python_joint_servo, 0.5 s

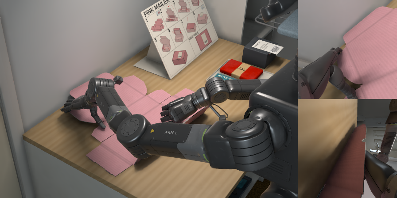R joints 35 35 -54 111 32 -42 -47, 498 -47 14, 75 2 -66, -2 100 1, 55, tips 14 -1 125, 16 95 126, 6 43 74, -10 40 66, -21 39 59. L joints 71 11 -63 41 39 -54 35, 717 135 5, -1 0 -100, -100 -3 1, 96, tips 15 37 106, 21 -130 107, 4 -130 108, -12 -131 104, -31 -125 83. Torso joints 239. Base. Camera -302 944 1044, 54 -60 -59, -75 -67 0
right.servo_j([0.614, 0.611, -0.937, 1.934, 0.562, -0.727, -0.814])
right.gripper.move(0.055)
right.move_thumb(0.014, -0.001, 0.125)
right.move_index(0.016, 0.095, 0.126)
right.move_middle(0.006, 0.043, 0.074)
right.move_ring(-0.010, 0.040, 0.066)
right.move_little(-0.021, 0.039, 0.059)
left.servo_j([1.245, 0.186, -1.106, 0.723, 0.676, -0.951, 0.613])
left.gripper.move(0.096)
left.move_thumb(0.015, 0.037, 0.106)
left.move_index(0.021, -0.130, 0.107)
left.move_middle(0.004, -0.130, 0.108)
left.move_ring(-0.012, -0.131, 0.104)
left.move_little(-0.031, -0.125, 0.083)
torso.move(0.239)
base.move(0.000, 0.000, 0.000)

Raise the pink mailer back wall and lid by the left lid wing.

right.servo_j([0.604, 0.606, -0.942, 1.914, 0.558, -0.732, -0.807])
right.gripper.move(0.056)
right.move_thumb(0.033, -0.004, 0.123)
right.move_index(0.019, 0.092, 0.126)
right.move_middle(0.006, 0.043, 0.075)
right.move_little(-0.022, 0.039, 0.060)
left.servo_j([1.231, 0.215, -1.109, 0.791, 0.664, -0.979, 0.643])
left.move_index(0.021, -0.128, 0.109)
left.move_little(-0.031, -0.125, 0.084)
